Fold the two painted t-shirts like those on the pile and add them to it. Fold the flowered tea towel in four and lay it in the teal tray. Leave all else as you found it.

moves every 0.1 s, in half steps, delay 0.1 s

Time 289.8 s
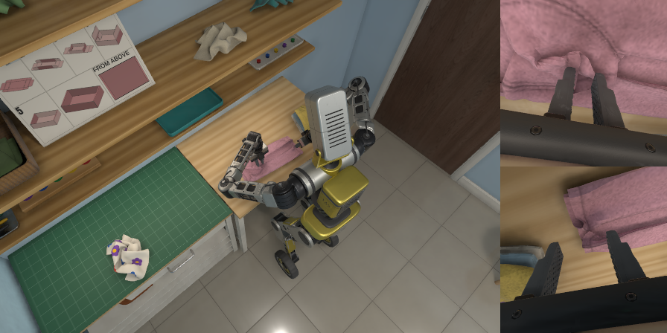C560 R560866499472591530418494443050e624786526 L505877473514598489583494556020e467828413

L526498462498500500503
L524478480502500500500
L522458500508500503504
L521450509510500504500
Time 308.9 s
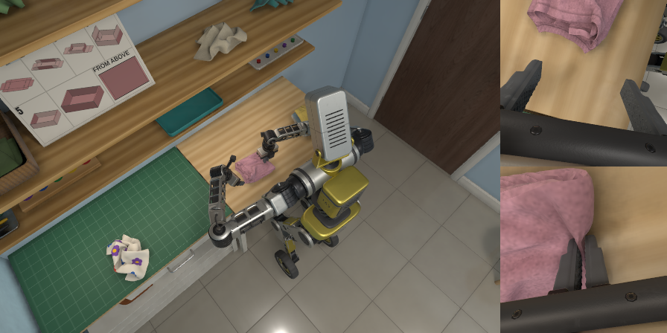C560 R511884481491599494584511552006e585833506 L473849438530588538571506430088e465793346

hold
hold
R496480497
R493456495498500502500
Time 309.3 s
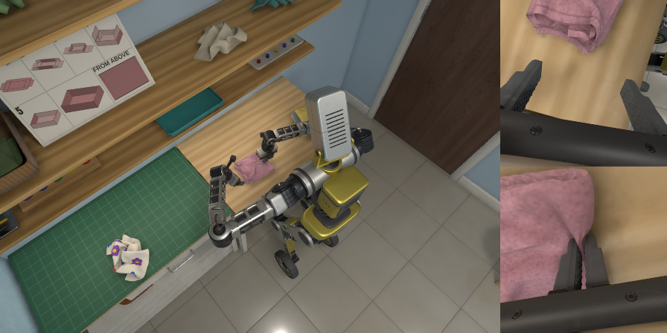C560 R511884481491599494584511552006e584833506 L473849438530588538571506430088e465793346

R489442492497500504490
R489440492497500504500
R485438490
R480442489500500498500
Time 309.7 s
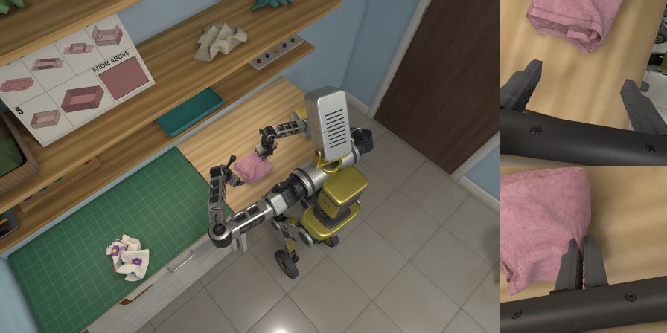C560 R509873480489599493584513552005e582829507 L473849438530588538571506430088e465793346

R478442486
R478444484502500498500
R478442484502500498500e464456494
R478442486503500496500e464448496
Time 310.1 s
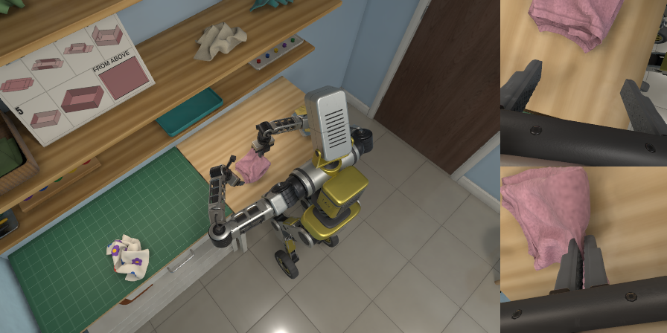C560 R504860477490599493584512552005e575823506 L473849438530588538571506430088e465793346

R482446489503498496500e472446499
R487450492504496499500e477444502
R491450494506494499500e481440503
R491452494505494497500e482440499
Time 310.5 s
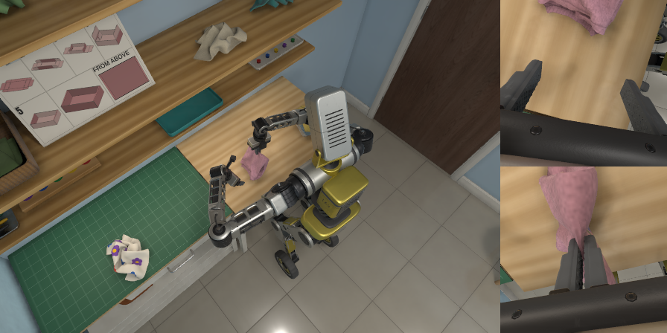C560 R500848474492600496584509554005e568811506 L473849438530588538571506430088e465793346

R491452494505494497500e486442498
R493450495506494499500e487440496
R500444500508488499500e492438499
R509438508511482498500e502430502
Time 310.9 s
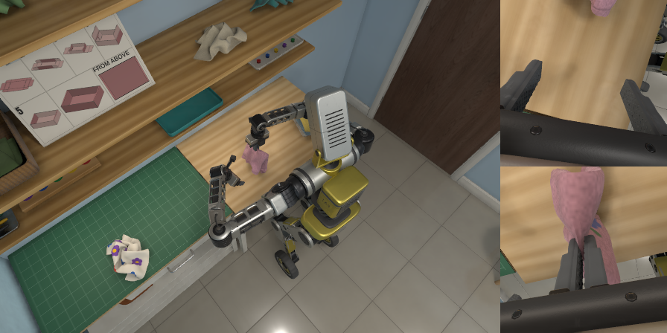C560 R499839473494600499582506557005e565798505 L473849439530588538571506430088e465793346

R515436510512478498500e510420504
R515442508512478498500e508430499
R509464506
R502488500502496498500
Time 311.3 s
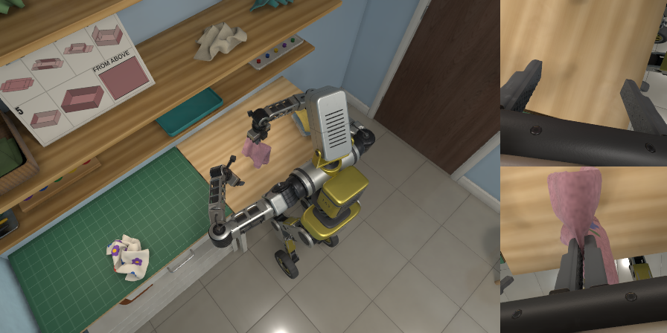C560 R501826475494600507573500568005e566782506 L473849438530588538571506430088e465793346

R500500500
hold
hold
hold
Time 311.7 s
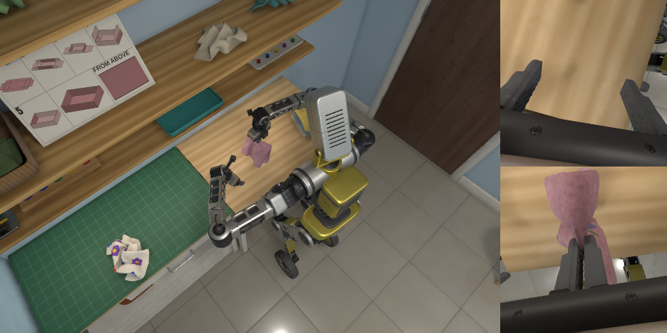C560 R501823475495599509571497571005e566781505 L473849438530588538571506430088e465793346

hold
hold
hold
hold
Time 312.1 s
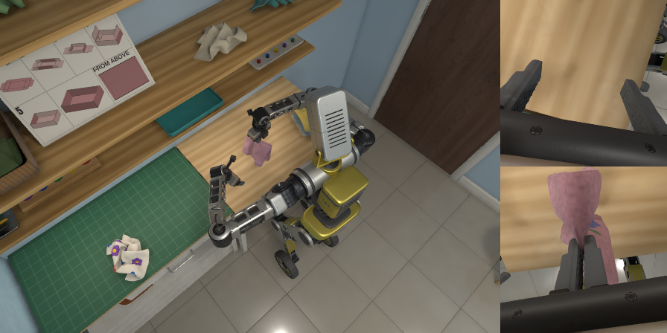C560 R501823475495599509571497571005e566781505 L473849438530588538571506430088e465793346

hold
hold
hold
hold
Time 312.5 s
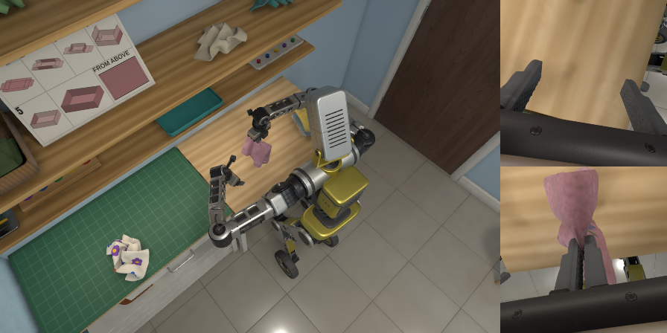C560 R501823475495599509571497571005e566781505 L473849438530588538571506430088e465793346

hold
hold
hold
hold
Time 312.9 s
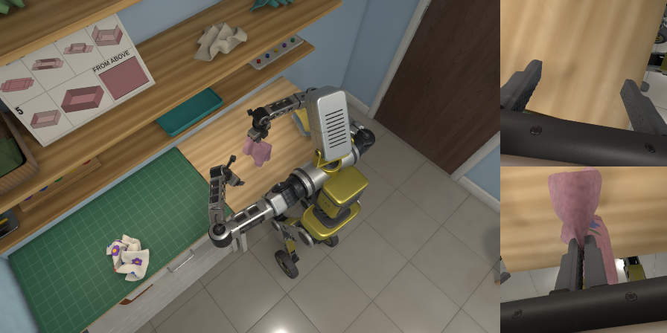C560 R501823475495599509571497571005e566781505 L473849438530588538571506430088e465793346

hold
hold
hold
hold
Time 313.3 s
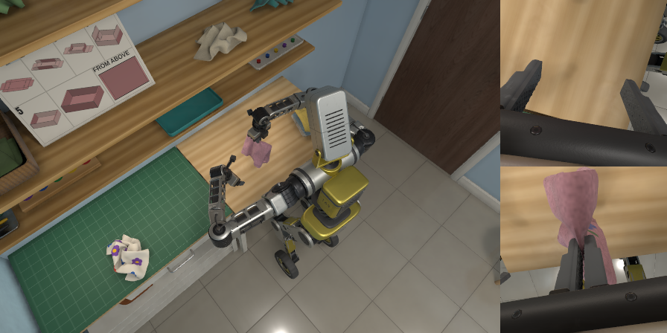C560 R501823475495599509571497571005e566781505 L473849438530588538571506430088e465793346

hold
hold
hold
hold
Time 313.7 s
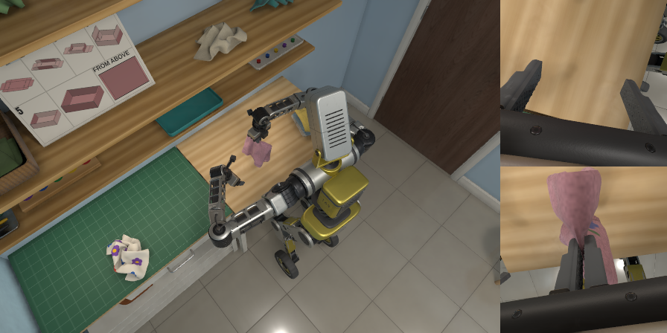C560 R501823475495599509571497571005e566781505 L473849438530588538571506430088e465793346

hold
hold
hold
hold
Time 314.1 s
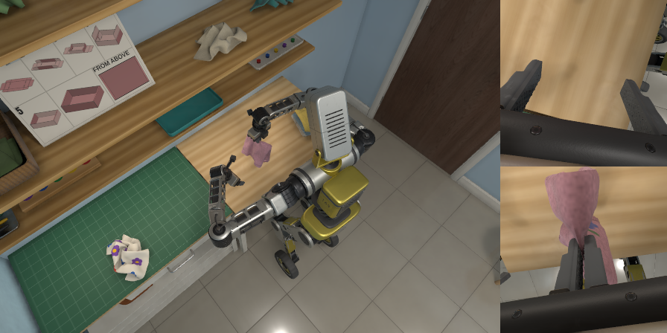C560 R501823475495599509571497571005e566781505 L473849438530588538571506430088e465793346

hold
hold
hold
hold
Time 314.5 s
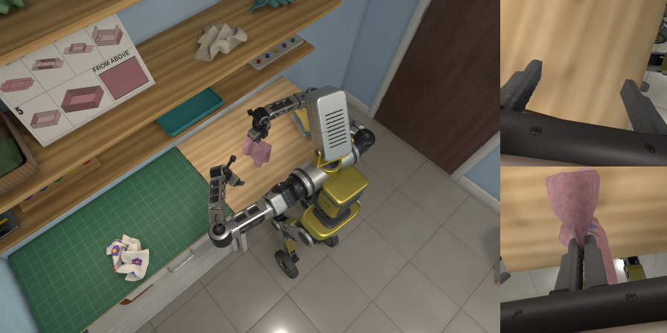C560 R501823475495599509571497571005e566781505 L473849438530588538571506430088e465793346

B499500500
B491500500
B477500500
B462500500
B453500500
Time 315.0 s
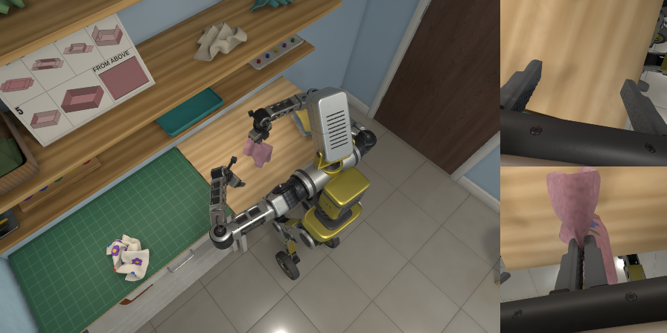C560 R503823472495600508571498571005e568781502 L476849435530588537571505430088e467793343

B453500500
B463500500
B479500500
L497502504500500500500
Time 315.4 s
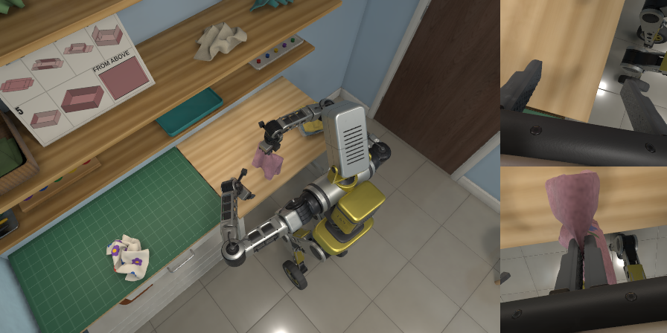C560 R515822455495599509571497571005e579781487 L487849419529588538571506430088e478792328

hold
hold
hold
hold
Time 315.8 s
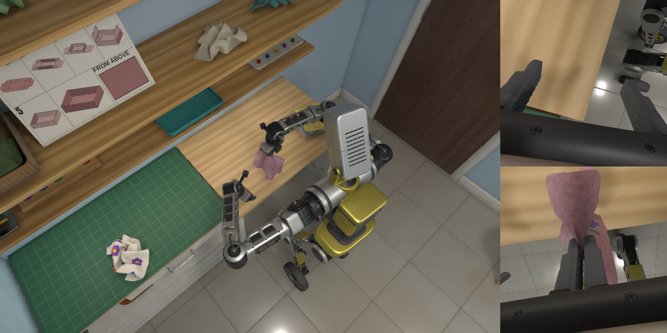C560 R516823455495599509571497571005e580781485 L488849419529588538571506430088e479792326

hold
hold
hold
hold
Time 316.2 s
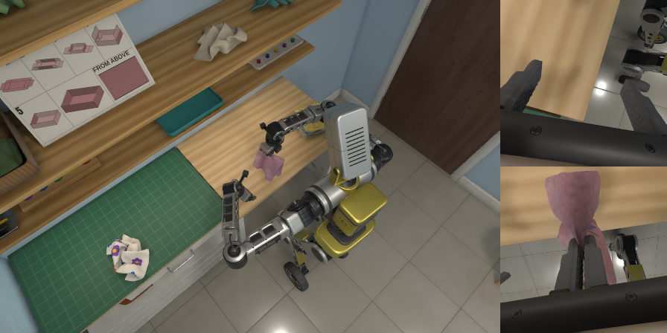C560 R516823455495599509571497571005e580781485 L488849419529588538571506430088e479792326

hold
hold
hold
hold
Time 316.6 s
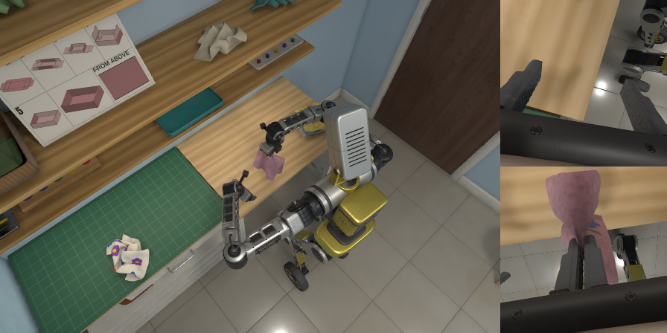C560 R516823455495599509571497571005e580781485 L488849419529588538571506430088e479792326

hold
R514496525504490501500 L510498512508510501500
R529494547508482499500e538476528 L519494523518520503503
R535494556508478499500e545472532 L523492530520524501500
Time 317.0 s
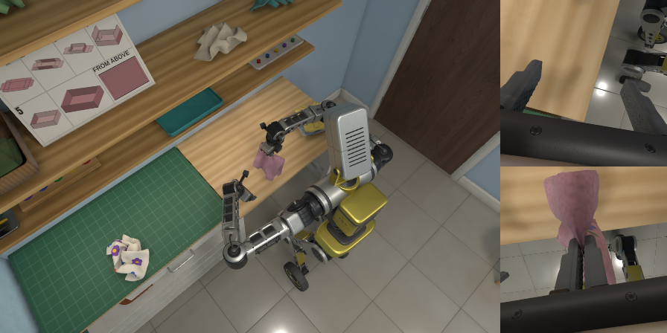C560 R517822457494599510569497573005e582781487 L489849419530587539569508428088e479793327

R533494556508478499500 L522494528520524501500
R533494556509478497500 L522494528522524502500
R533492556511478498500 L522494528522524504503
R534492554510478500500 L524494528520524503500
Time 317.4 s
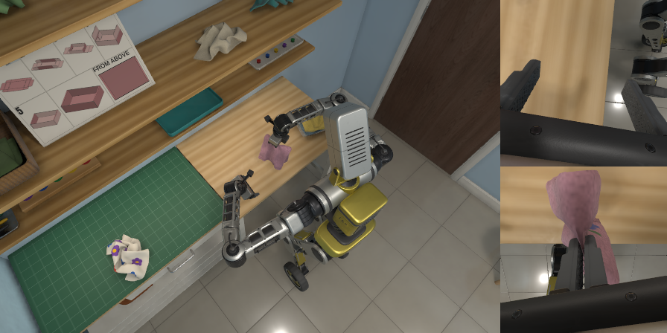C560 R524821469493599515556491582004e592777494 L494847426537581546555521419091e478795329

R533492556508478499500 L522492528520524501500
R531492556508478499500 L522492528520524501500
R531492556510478500500 L522494528520524501503
R533494556510478500500 L524494528522524504500
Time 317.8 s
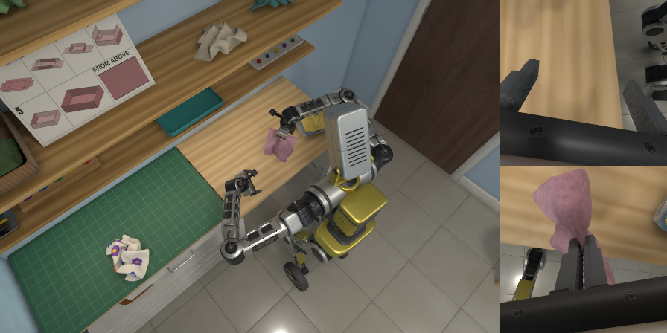C560 R531820480490598520543486589004e602777499 L498846431543575550541533415094e476799332

R534494554508478499500 L524492526522524504500
R532492554508478499500 L522492526520524501500
R531492556511478498500 L522494526520522501503
R530496564511482498500 L521498522522518504500
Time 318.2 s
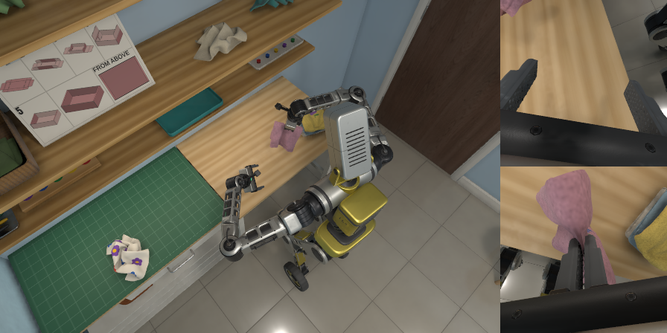C560 R539818493486596525526479594004e613777503 L504844438553567553522549416097e475805337

R529498572511484496500 L519500519521514506500
R527498573511484496500 L519500517521512506500
R526498575511482496500 L519500517521512506500
R528500576511484496500 L519500517523512506500
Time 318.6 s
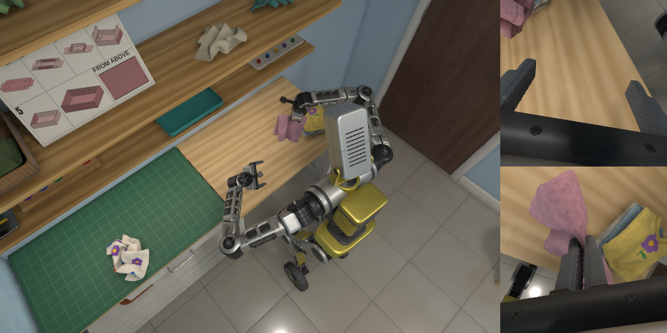C560 R544817506485594530514472595004e623778505 L507844442557561556512561422100e474809339

R528500576513484496500 L519500517523514506504
R527498573513484496500 L517498517523514506500
R527498573511484496500 L517498517521512507500
R527498573511484496500 L519500517521512507500
